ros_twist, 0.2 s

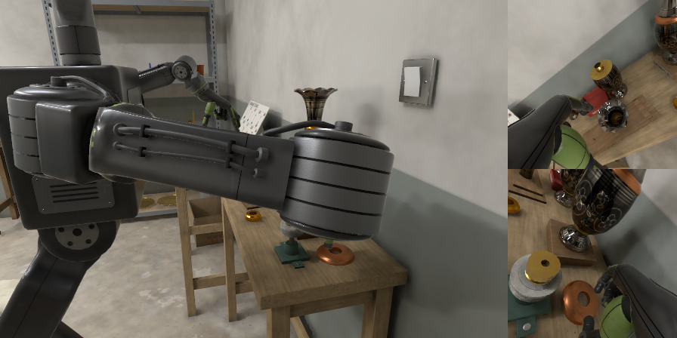R 497 -44 55, 2 4 -100, 64 77 4, 23, tips 16 20 107, 17 73 108, 6 43 74, -10 41 66, -22 39 60. L 308 417 245, -2 1 -100, -99 -11 2, 96, tips 15 12 123, 24 -106 124, 6 -106 125, -9 -40 66, -22 -39 60. Base. Camera 178 -633 429, 22 93 -30, 97 -23 -2

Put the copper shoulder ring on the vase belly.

right_twist: {linear: {x: 0.001, y: 0.009, z: -0.058}, angular: {x: 0.00, y: 0.00, z: 0.00}}
right_gripper: {position: 0.023}
right_thumb: {thumb_x: 0.000, thumb_y: 0.000, thumb_z: 0.000}
right_index: {index_x: 0.000, index_y: 0.000, index_z: 0.000}
right_middle: {middle_x: 0.000, middle_y: 0.000, middle_z: 0.000}
right_ring: {ring_x: 0.000, ring_y: 0.000, ring_z: 0.000}
right_little: {little_x: 0.000, little_y: 0.000, little_z: 0.000}
left_twist: {linear: {x: -0.093, y: 0.018, z: 0.010}, angular: {x: 0.00, y: 0.01, z: 0.14}}
left_gripper: {position: 0.095}
left_thumb: {thumb_x: 0.000, thumb_y: 0.000, thumb_z: 0.000}
left_index: {index_x: 0.000, index_y: 0.000, index_z: 0.000}
left_middle: {middle_x: 0.000, middle_y: 0.000, middle_z: 0.000}
left_ring: {ring_x: 0.000, ring_y: 0.000, ring_z: 0.000}
left_little: {little_x: 0.000, little_y: 0.000, little_z: 0.000}
cmd_vel: {linear: {x: 0.000, y: 0.000}, angular: {z: 0.00}}
